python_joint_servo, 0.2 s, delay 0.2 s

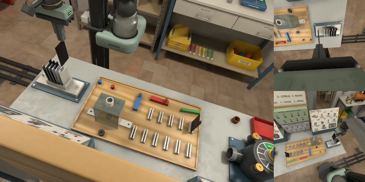R joints 71 13 -38 96 10 74 -21, -65 -451 320, 3 0 -100, -100 1 -3, 1. Torso joints 575. Base. Camera 296 -895 757, -7 59 -81, 95 28 13
arm.servo_j([1.245, 0.231, -0.671, 1.676, 0.174, 1.295, -0.370])
arm.gripper.move(0.001)
torso.move(0.575)
base.move(0.000, 0.000, 0.000)

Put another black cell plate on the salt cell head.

arm.servo_j([1.350, 0.274, -0.702, 1.728, 0.209, 1.218, -0.524])
arm.gripper.move(0.000)
